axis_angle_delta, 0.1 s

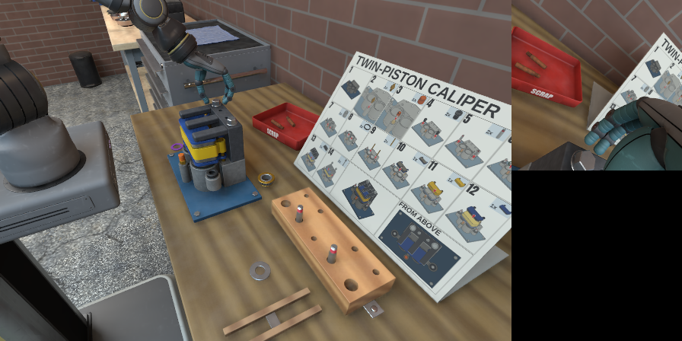R 438 -7 178, 0 0 -100, 93 -35 0, 30, tips 13 18 104, 20 61 106, 5 60 105. Base. Camera 252 -620 457, 33 72 -62, 90 -44 -3

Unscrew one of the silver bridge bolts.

position: 0.1 -0.1 0.0; rotation: 0.00 0.00 -1.00 32.9; thumb: 0.0 0.0 0.1; index: 0.1 0.1 0.0; middle: 0.0 0.0 0.0
base: 0.0 0.0 0.0
